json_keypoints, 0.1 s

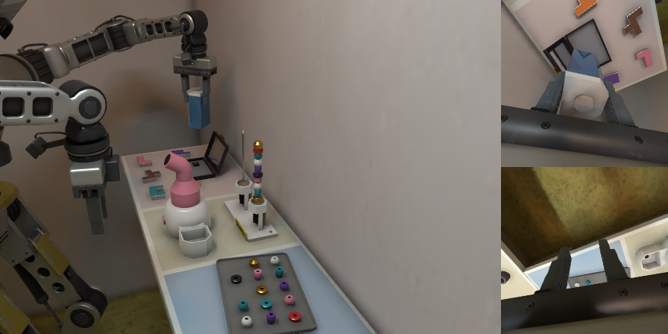R 391 -262 1003, 0 0 -100, -25 97 0, 40. L 451 345 1029, -1 1 -100, -96 29 1, 49. Camera 704 -945 1438, -7 90 -43, 100 8 0
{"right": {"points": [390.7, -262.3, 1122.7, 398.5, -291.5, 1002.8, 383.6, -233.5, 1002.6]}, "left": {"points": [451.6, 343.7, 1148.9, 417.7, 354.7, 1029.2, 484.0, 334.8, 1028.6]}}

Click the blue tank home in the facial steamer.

{"right": {"points": [390.6, -262.5, 1122.7, 398.4, -291.6, 1002.7, 383.5, -233.5, 1002.7]}, "left": {"points": [466.6, 307.5, 1161.6, 436.9, 312.2, 1041.7, 495.7, 304.8, 1041.5]}}
